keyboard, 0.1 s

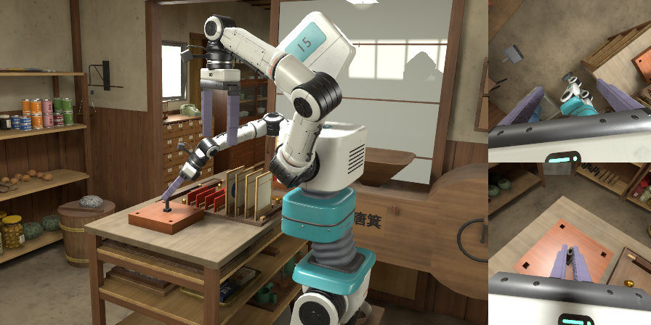R -292 502 1589, -64 76 -2, -2 0 100, 13. L -59 173 1065, 0 100 0, -50 0 87, 128. Base. Camera 604, 1 22 98, 100 -3 0

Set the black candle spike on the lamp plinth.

R> f3 x13
